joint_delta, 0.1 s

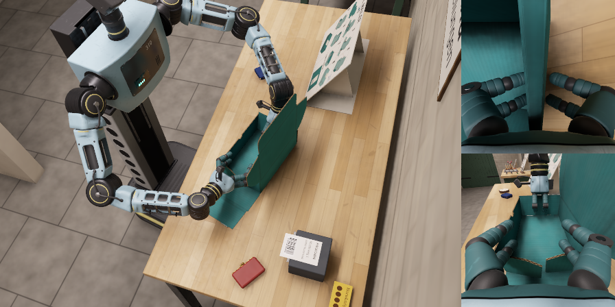R joints 24 39 -34 84 123 -61 3, 495 -89 896, 12 97 -21, 99 -13 -1, 70, tips 19 -43 129, 19 43 129, -19 43 129, -19 -43 129. L joints 69 31 -84 75 81 -75 -53, 529 129 812, -2 -15 -99, 11 98 -15, 25, tips 19 21 109, 19 -19 108, -19 -19 108, -19 19 108. Torso joints 689. Base. Camera 931 -696 2119, -33 43 -84, 87 47 -10

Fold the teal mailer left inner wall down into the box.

R498492500485502494483499i500500500m500502500r500503500 L501497499495500498499486t500493497i500508496m500508496r500493496 B500500500
